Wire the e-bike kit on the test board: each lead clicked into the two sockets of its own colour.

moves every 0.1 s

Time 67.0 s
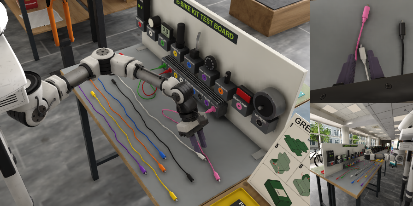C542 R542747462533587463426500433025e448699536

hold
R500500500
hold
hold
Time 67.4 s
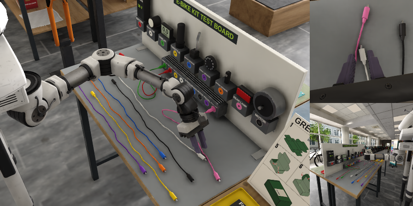C542 R542748462533587463426500433025e448700535

R501505500500500500495e500498500
R501509499500501500493
R501513499
R501513499
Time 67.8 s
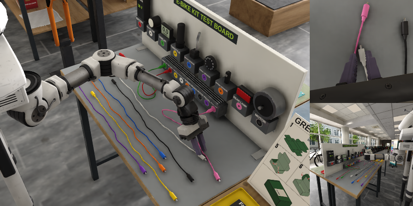C542 R542752462533587463425500434018e448700535

R500514499
R500512499
R500511500
R500509500
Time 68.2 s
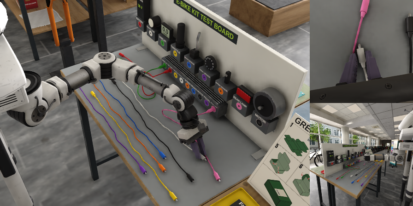C542 R543756462533587463425500434018e448703535

R500505500
hold
R500504500500500500482
hold
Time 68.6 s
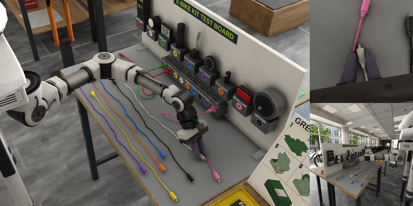C542 R542756462534586463425501434018e448704535

R500504500500500501500
hold
hold
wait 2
R499501499
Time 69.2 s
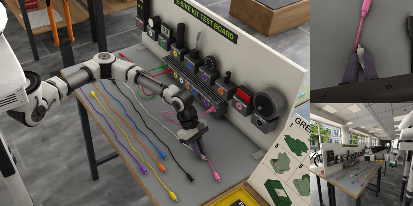C542 R543756462534586463425501434012e448704535

R499496499
R499488499
R500480500e500487501
R500481500
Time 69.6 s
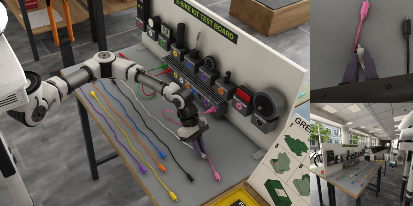C542 R542752461533587463425500434012e448701535

R500487500
R500494500
hold
hold
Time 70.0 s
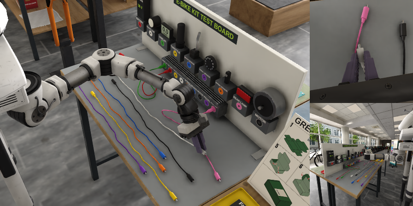C542 R542749462533587463425500434012e448699535

hold
R499498502500497500500
R497496506500494500500
R493491512500489500500
R488485518500485500500
